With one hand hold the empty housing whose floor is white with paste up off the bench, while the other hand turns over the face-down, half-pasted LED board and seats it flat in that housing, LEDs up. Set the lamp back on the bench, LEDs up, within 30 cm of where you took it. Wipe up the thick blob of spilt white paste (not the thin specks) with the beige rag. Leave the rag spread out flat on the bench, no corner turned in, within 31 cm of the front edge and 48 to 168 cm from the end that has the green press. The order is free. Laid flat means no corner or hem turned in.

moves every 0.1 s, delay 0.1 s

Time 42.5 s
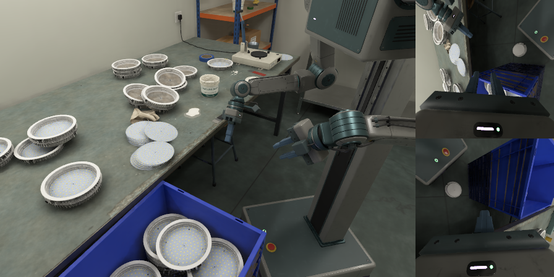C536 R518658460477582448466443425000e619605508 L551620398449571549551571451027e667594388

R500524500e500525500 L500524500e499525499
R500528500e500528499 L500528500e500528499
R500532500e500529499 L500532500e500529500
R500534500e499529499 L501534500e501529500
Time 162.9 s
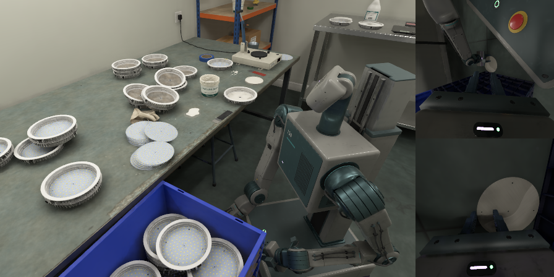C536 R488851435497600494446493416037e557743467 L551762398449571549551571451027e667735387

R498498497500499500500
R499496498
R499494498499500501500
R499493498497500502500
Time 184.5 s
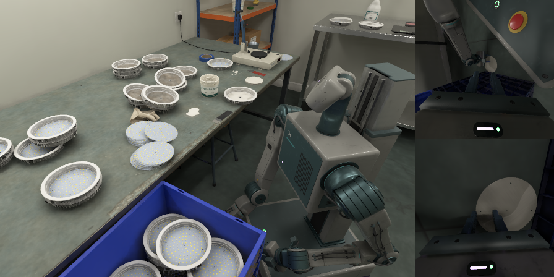C536 R488850434496600493447492416035e558743467 L551762398449571549551571451027e667735388

R501496500498499499540
R501493499496498498540
R501487497493497497540
R500483494492497495540
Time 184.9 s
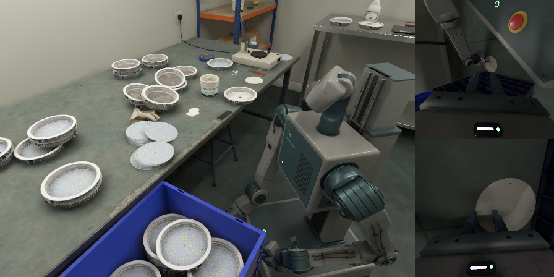C536 R488850434497600491447491415040e559744467 L551762398449571549551571451027e667735388

R498480492492497493527
R496479490494497491500
R495482490496498492500
R495486491498498494500
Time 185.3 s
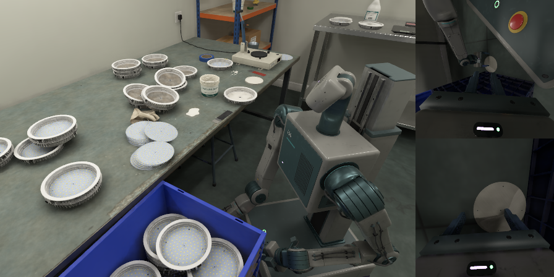C536 R488844432504599483449487415089e558744469 L551762398449571549551571451027e667735388

R497491494499499496500
hold
hold
hold
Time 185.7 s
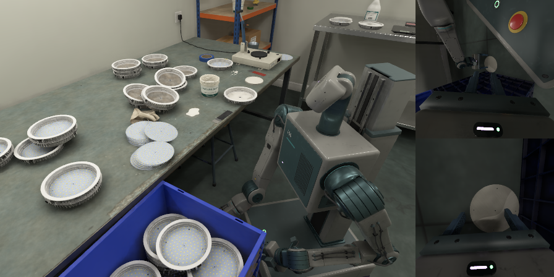C536 R486841430510598482450489414089e555742468 L551762398449571549551571451027e667735388

hold
R500501501 L501501500
R500507501e500508501 L501507500e500508500
R500514501e501516501 L501514500e500515500
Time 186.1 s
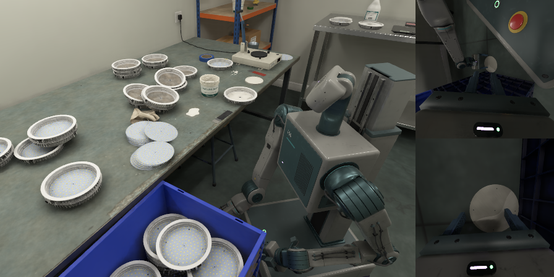C536 R486841430510598482450489414089e554742468 L551762398449571549551571451027e667735388

R501518500e502521500 L500518500e499521501
R501515500e502518500 L500515500e499517501
hold
hold
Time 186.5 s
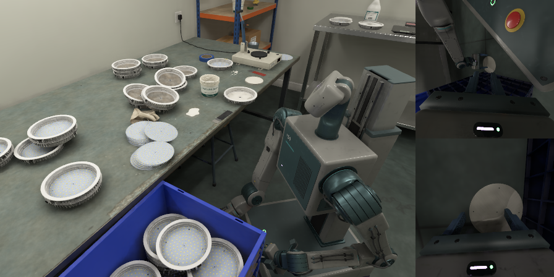C536 R486846430510598482450489414089e554747468 L551767398449571549551571451027e667740388

hold
hold
R499500500
R499501500501500499500
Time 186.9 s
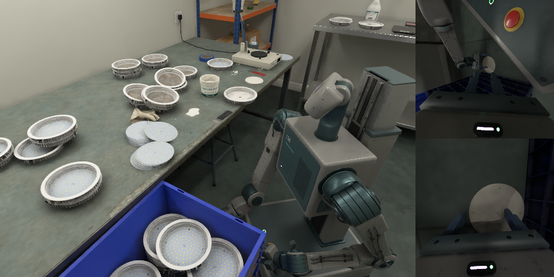C536 R486847430510598482450489414089e555748468 L551768398449571549551571451027e667741388

R499502499502500499500
R499504499503501498500
R499505498504501498500
R499506499504501498500
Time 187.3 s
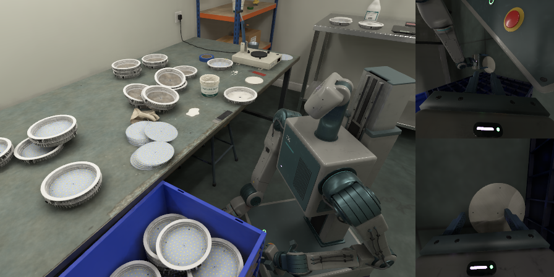C536 R486848430511598483450491414089e552747467 L551768398449571549551571451027e667741387

R499505499504500498500
hold
R499501500502500499500
R500500500
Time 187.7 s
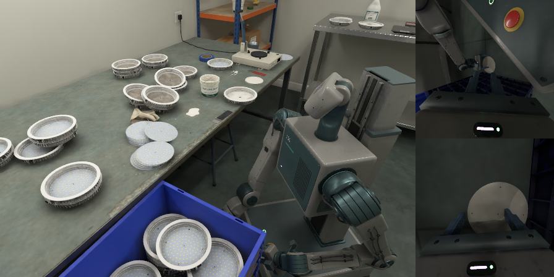C536 R486850429513598488449496414089e547745466 L551768397449571549551571451027e667741387

hold
hold
hold
hold
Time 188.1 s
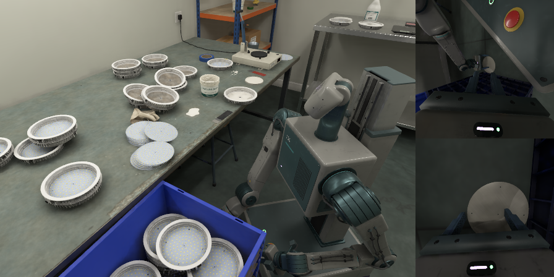C536 R486850429514598489449497414089e546744465 L551768397449571549551571451027e667741387

R500500499
hold
R500501498
hold
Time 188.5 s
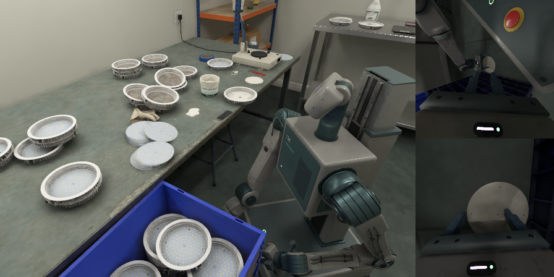C536 R486850429514598489449497414089e546744465 L551768397449571549551571451027e667741387

R501501498
hold
hold
hold
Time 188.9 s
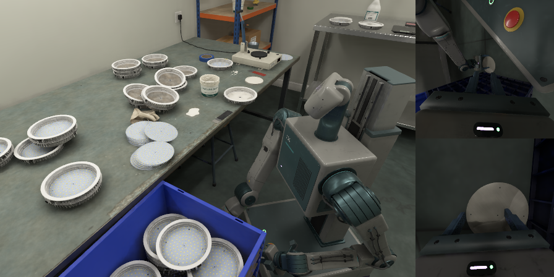C536 R486851429514598489449497414089e545743465 L551768397449571549551571451027e667741387

R500499499499500501500
R499499498
R499499497
R498498497
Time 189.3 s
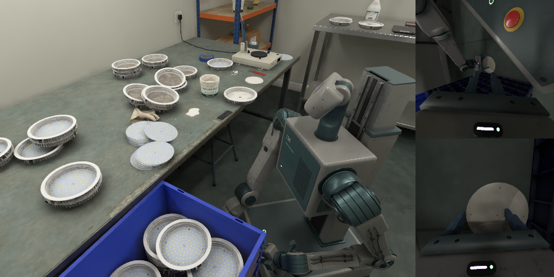C536 R486851429513598489449497414090e546744465 L551768398449571549551571451027e667741387

hold
R499498498498500500500
hold
hold
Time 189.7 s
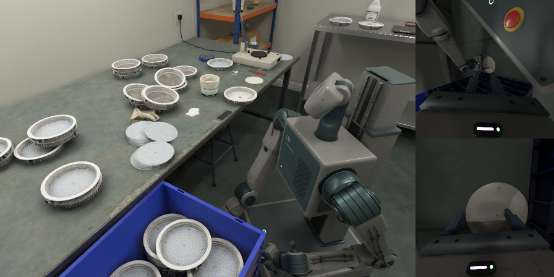C536 R486851428513598489449497414090e545743465 L551768398449571549551571451027e667741387

R499499498499500501500
hold
hold
hold
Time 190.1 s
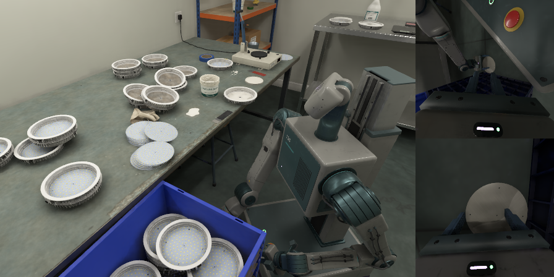C536 R486851428513598488449496414090e545743465 L551768397449571549551571451027e667741387

hold
R499500498
hold
hold
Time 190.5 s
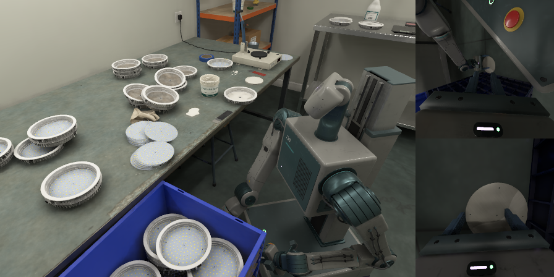C536 R486851428513598488449497414090e545743465 L551768397449571549551571451027e667741387

hold
R499501499
hold
R499502499499500500500
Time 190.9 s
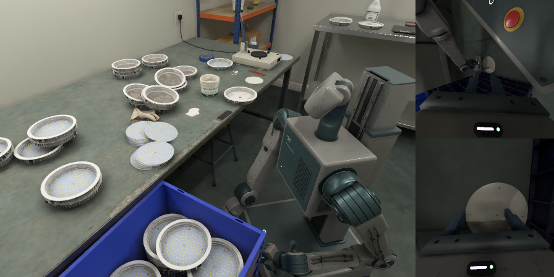C536 R486851428513598488449497414090e545743465 L551768397449571549551571451027e667741387

hold
R499502499499500501500
hold
hold
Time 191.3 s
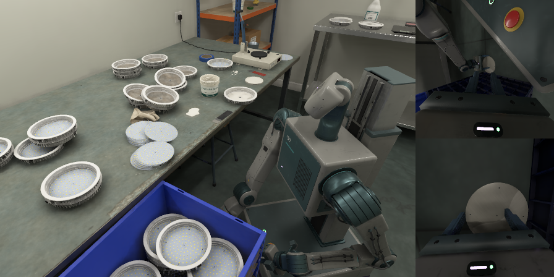C536 R486851428514598489449498414090e544743464 L551768397449571549551571451027e667741387

hold
R499500498
R499498498
R499497498
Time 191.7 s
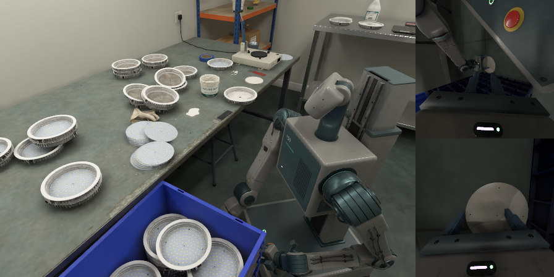C536 R486851428514598489449498414090e544743464 L551768397449571549551571451027e667741387

R499496498
hold
R498496498
hold
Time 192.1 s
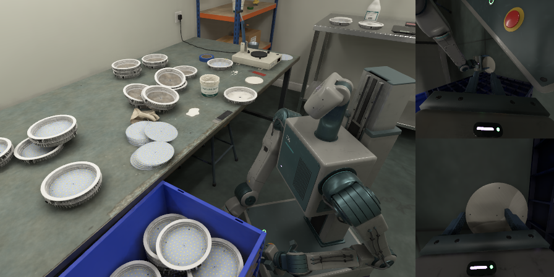C536 R486850428513598489449497414090e546744465 L551768398449571549551571451027e667741387

hold
hold
R499497498498500501500
R499496498
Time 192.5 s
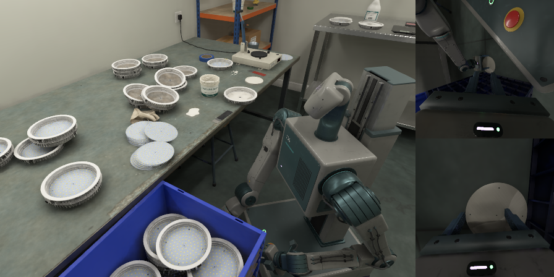C536 R486850428513598488449497414091e546744465 L551768398449571549551571451027e667741387

R499495498497500502500
hold
R498496498
hold
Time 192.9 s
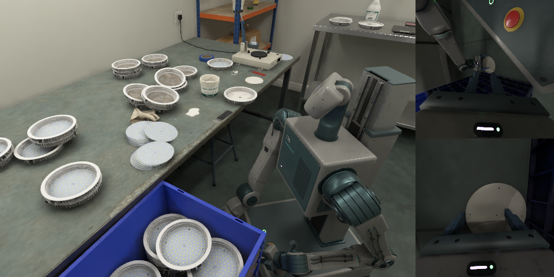C536 R486850428513598487449495414090e548745465 L551768397449571549551571451027e667741387

hold
hold
R498497498498500501500
R498496498497500502500
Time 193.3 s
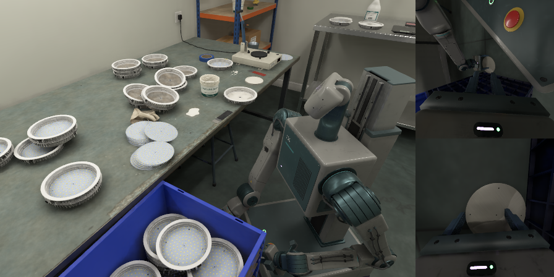C536 R486849428512598486449495414091e548745465 L551768397449571549551571451027e667741387

R499495498496500502500
R499495498496500502500
R498495498496500502500
R498496498497500502500
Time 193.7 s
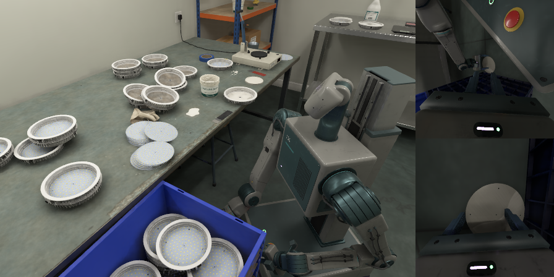C536 R486849428511598484449492414091e550746466 L551768397449571549551571451027e667741387

R498496498
R498497498498500502500
hold
hold
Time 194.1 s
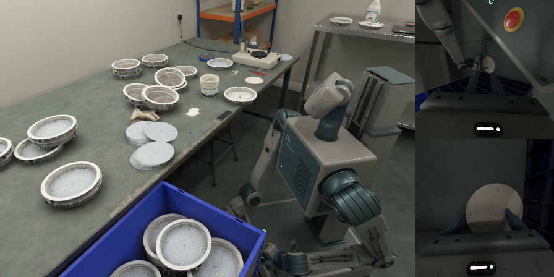C536 R486848428510598482449490414091e552747467 L551768397449571549551571451027e667741387

hold
R498497498498500501500
R498496498497500502500
R498495498496500502500
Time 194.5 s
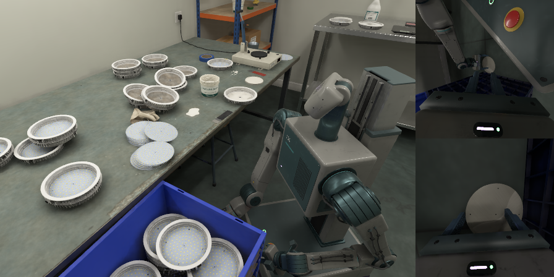C536 R486848428510598481449489414091e552747467 L551768397449571549551571451027e667741387

R498495498496500503500
R499495498496500503500
R499495498496500503500
hold
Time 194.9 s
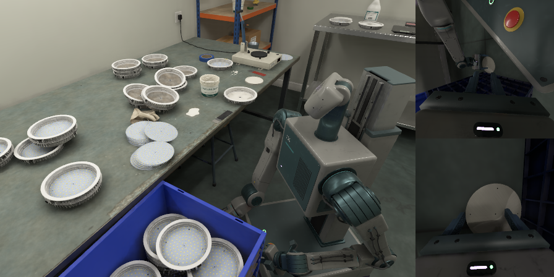C536 R486847428508597478450485415091e555749468 L551768398449571549551571451027e667741387

hold
hold
hold
R498497498498500501500
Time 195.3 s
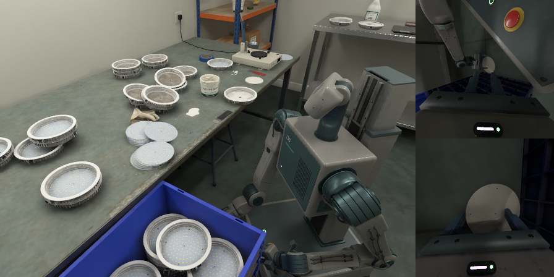C536 R486847428507597477450483415091e556749469 L551768397449571549551571451027e667741387

R498496498497500502500
R499495498496500502500
R499495498496500503500
R499495498496500503500
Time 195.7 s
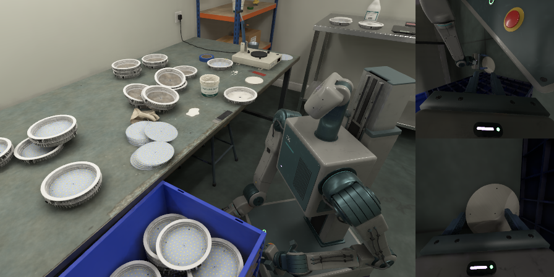C536 R486846428506597475450481415091e557750469 L551768397449571549551571451027e667741387

R498495498496500503500
R498495499496500502500
R498495499496500502500
R499496498
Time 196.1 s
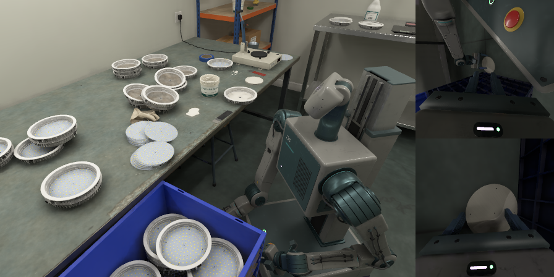C536 R486845428504596472451477416091e559751470 L551768398449571549551571451027e667741387

hold
hold
hold
R498497498498501502500
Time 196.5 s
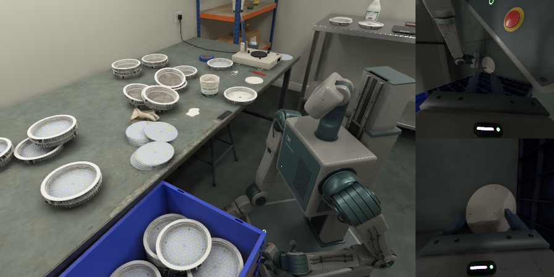C536 R486845428503595470451475416090e560751471 L551768397449571549551571451027e667741387

R498496499497501502500
R498495499496500503500
R498495499496500503500
R499495498496500503500
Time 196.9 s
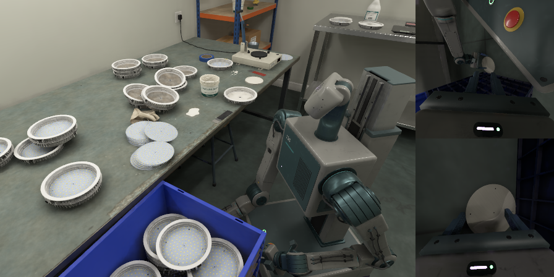C536 R486845428502595468451473417090e562752471 L551768398449571549551571451027e667741387

R499495498496500502500
R499495498496500502500
R498495499496500502500
hold
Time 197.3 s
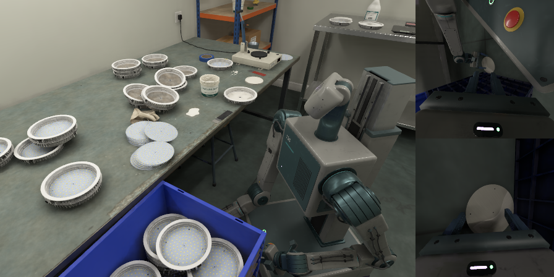C536 R486844428500594465451469418091e564753473 L551768398449571549551571451027e667741387

hold
R499497498498500501500
hold
hold
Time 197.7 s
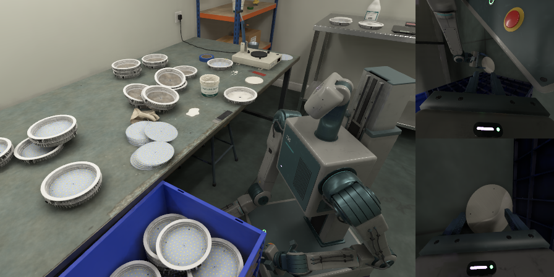C536 R486843429499593463452468419090e564753473 L551768397449571549551571451027e667741387

hold
R499497498498500502500
R499496498497500502500
R499495498496500503500
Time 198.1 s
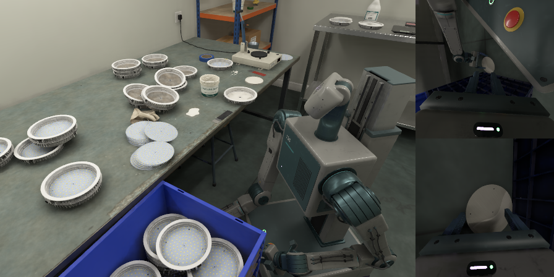C536 R486843429499593463452467419090e564753473 L551768397449571549551571451027e667741387

R498494499
R499494498496500502500
R498494498496500502500
R499494498496500503500
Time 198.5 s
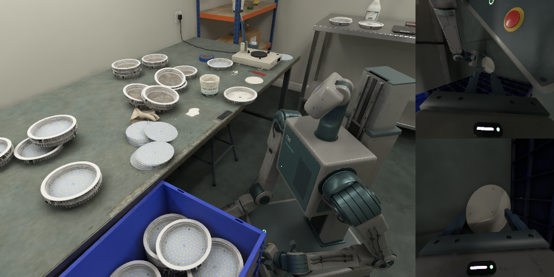C536 R486842429497592460452464420090e566753474 L551768398449571549551571451027e667741387

R498494498496500503500
hold
hold
hold
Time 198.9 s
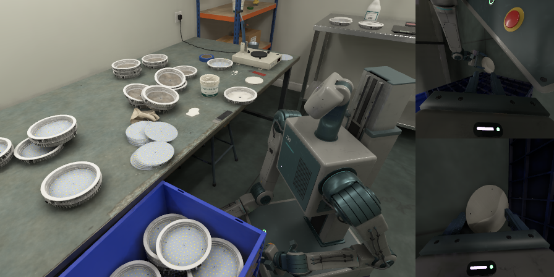C536 R486841429496590457453461421090e568754475 L551768398449571549551571451027e667741387

R499498498
hold
hold
R498497498498500501500
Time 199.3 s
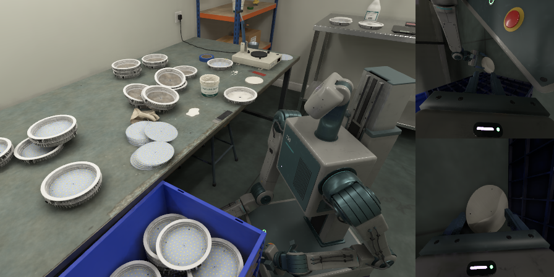C536 R486841429495590457453460421090e568754475 L551768398449571549551571451027e667741387

R498495498497500502500
R498494498496500502500
R499494498496500503500
R499494498496500502500
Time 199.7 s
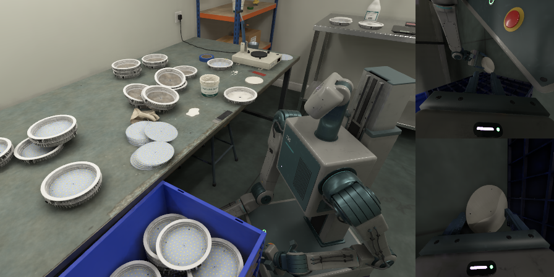C536 R486840429495589455453458422091e569754476 L551768398449571549551571451027e667741387

R499494498496500502500
R498494499496500502500
R498494499496500503500
R498494499496500503500
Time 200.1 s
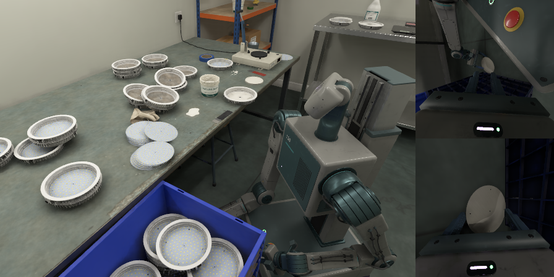C536 R486839429493588453454455423090e570755477 L551768398449571549551571451027e667741387

R499495498
R499496498497500502500
hold
hold
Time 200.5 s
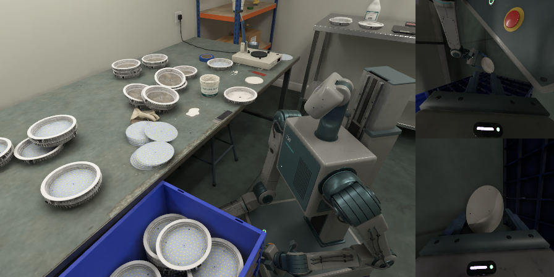C536 R486838429492587451455453424090e571755478 L551768397449571549551571451027e667741387

hold
R498496498498500501500
R498495498497500502500
R498494498
